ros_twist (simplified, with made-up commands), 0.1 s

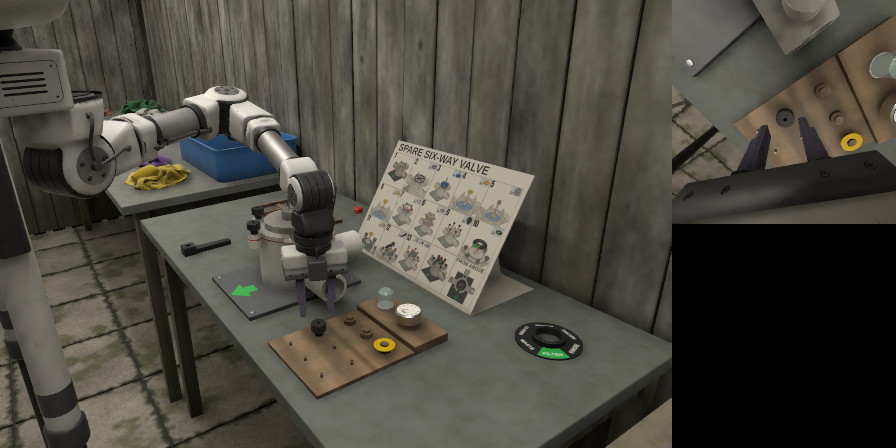R 539 -240 828, 0 0 -100, 87 -49 0, 40. Base. Camera 50 -892 1310, 60 72 -37, 76 -65 -3

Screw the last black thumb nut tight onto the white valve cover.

twist: {linear: {x: 0.005, y: 0.002, z: -0.076}, angular: {x: -0.04, y: -0.02, z: 0.00}}
gripper: {position: 0.040}
cmd_vel: {linear: {x: 0.000, y: 0.000}, angular: {z: 0.00}}
